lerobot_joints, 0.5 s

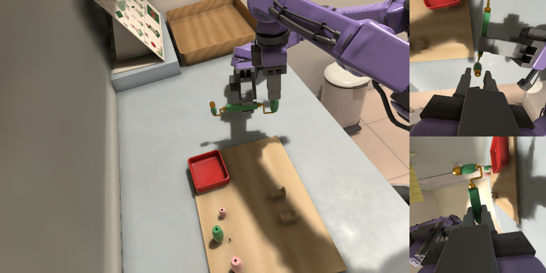R joints 72 35 107 86 -7 -54 23, 540 52 109, -8 100 -2, 0 -2 -100, 19. L joints 134 20 68 87 96 109 -154, 476 50 154, 0 1 -100, 6 -100 -1, 31. Torso joints 593. Base. Camera 476 623 604, 23 -67 -71, -97 -15 -18
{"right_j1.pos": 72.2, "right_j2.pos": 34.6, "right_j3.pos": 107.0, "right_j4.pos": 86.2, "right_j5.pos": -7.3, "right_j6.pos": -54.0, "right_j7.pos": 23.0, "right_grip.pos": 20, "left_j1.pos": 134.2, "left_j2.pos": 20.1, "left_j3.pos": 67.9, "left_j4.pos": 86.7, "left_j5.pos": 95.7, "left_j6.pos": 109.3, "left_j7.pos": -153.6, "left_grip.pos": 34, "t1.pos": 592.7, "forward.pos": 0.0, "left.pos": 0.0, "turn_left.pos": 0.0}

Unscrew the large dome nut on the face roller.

{"right_j1.pos": 72.2, "right_j2.pos": 34.6, "right_j3.pos": 107.1, "right_j4.pos": 86.3, "right_j5.pos": -7.2, "right_j6.pos": -54.0, "right_j7.pos": 22.9, "right_grip.pos": 0, "left_j1.pos": 133.5, "left_j2.pos": 20.4, "left_j3.pos": 67.9, "left_j4.pos": 87.7, "left_j5.pos": 95.5, "left_j6.pos": 108.2, "left_j7.pos": -152.3, "left_grip.pos": 1, "t1.pos": 592.8, "forward.pos": 0.2, "left.pos": 0.0, "turn_left.pos": 0.0}
